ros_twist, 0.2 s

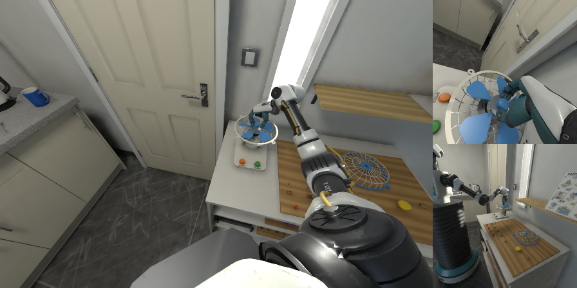R 518 -494 187, -1 -1 -100, 90 44 -1, 28, tips 16 25 124, 24 69 125, 6 69 125, -10 40 66, -22 39 60. Base. Head -26 47. Camera 70 -41 705, 60 -30 -74, -44 -90 0

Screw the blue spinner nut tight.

twist: {linear: {x: 0.004, y: -0.005, z: -0.003}, angular: {x: 0.02, y: -0.02, z: 1.40}}
gripper: {position: 0.028}
thumb: {thumb_x: 0.000, thumb_y: 0.000, thumb_z: 0.000}
index: {index_x: 0.000, index_y: 0.000, index_z: 0.000}
middle: {middle_x: 0.000, middle_y: 0.000, middle_z: 0.000}
ring: {ring_x: 0.000, ring_y: 0.000, ring_z: 0.000}
little: {little_x: 0.000, little_y: 0.000, little_z: 0.000}
cmd_vel: {linear: {x: 0.000, y: 0.000}, angular: {z: 0.00}}
head: {pan: 0.00, tilt: 0.00}
